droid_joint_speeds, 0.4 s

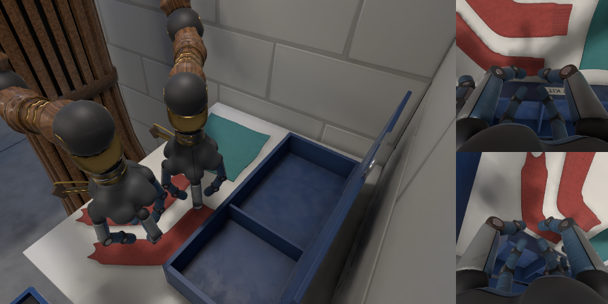R joints 26 -1 -22 110 6 -106 -84, 539 -247 125, 5 9 -99, 14 99 10, 40, tips 0 -30 179, 30 0 179, 0 30 179, -30 0 179. L joints 3 24 -53 85 20 -99 6, 562 -95 105, -1 0 -100, -71 70 0, 40, tips 0 30 179, 30 0 179, 0 -30 179, -30 0 179. Torso joints 600. Base. Camera 879 -431 667, -40 61 -68, 83 56 1

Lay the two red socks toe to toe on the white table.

[-0.48, -0.22, 0.57, 0.16, -0.12, 0.00, -0.11, 0.79, 0.000, 0.000, 0.000, 0.000, 0.000, 0.000, 0.000, 0.000, 0.000, 0.000, 0.000, 0.000, 0.00, 0.00, 0.00, 0.00, 0.00, 0.00, 0.00, 0.80, 0.000, 0.000, 0.000, 0.000, 0.000, 0.000, 0.000, 0.000, 0.000, 0.000, 0.000, 0.000, 0.001, 0.000, 0.000, 0.000]
